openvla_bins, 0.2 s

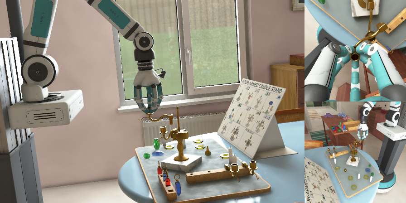R -11 27 1441, 9 98 18, -9 19 -98, 16, tips 0 -17 146, 15 -5 147, 10 12 146, -9 13 146, -16 -5 146. Base. Camera 543, -9 -98 -17

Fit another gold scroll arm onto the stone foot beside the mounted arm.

128 126 167 130 173 136 3 128 128 128 128 128 128 128 128 128 128 128 128 128 128 128 128 128 128
